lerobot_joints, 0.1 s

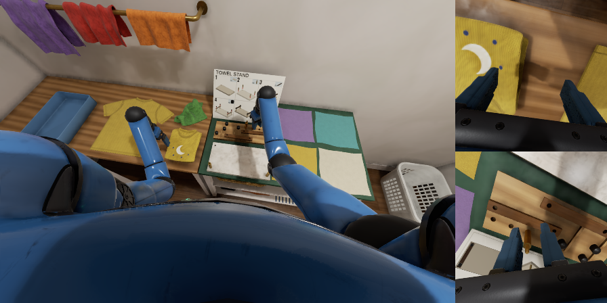R joints -14 34 70 0 -104 -21, 614 -86 119, -1 0 -100, -57 82 1, 29. L joints 31 13 101 0 -113 -31, 439 435 106, 0 0 -100, 0 100 0, 94. Torso joints 719. Base. Head 8 64. Camera 91 8 824, 43 6 -90, 14 -99 0
{"right_j1.pos": -13.6, "right_j2.pos": 34.0, "right_j3.pos": 69.7, "right_j4.pos": 0.3, "right_j5.pos": -104.0, "right_j6.pos": -21.3, "right_grip.pos": 31, "left_j1.pos": 31.4, "left_j2.pos": 12.5, "left_j3.pos": 100.8, "left_j4.pos": 0.0, "left_j5.pos": -113.4, "left_j6.pos": -31.4, "left_grip.pos": 100, "t1.pos": 719.5, "forward.pos": 0.0, "left.pos": 0.0, "turn_left.pos": 0.0, "pan.pos": 8.0, "tilt.pos": 64.1}

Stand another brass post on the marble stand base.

{"right_j1.pos": -13.4, "right_j2.pos": 40.4, "right_j3.pos": 56.9, "right_j4.pos": 0.2, "right_j5.pos": -97.4, "right_j6.pos": -21.9, "right_grip.pos": 31, "left_j1.pos": 31.5, "left_j2.pos": 12.6, "left_j3.pos": 100.7, "left_j4.pos": 0.0, "left_j5.pos": -113.3, "left_j6.pos": -31.5, "left_grip.pos": 100, "t1.pos": 719.5, "forward.pos": 0.0, "left.pos": -0.1, "turn_left.pos": 0.0, "pan.pos": 8.0, "tilt.pos": 64.1}
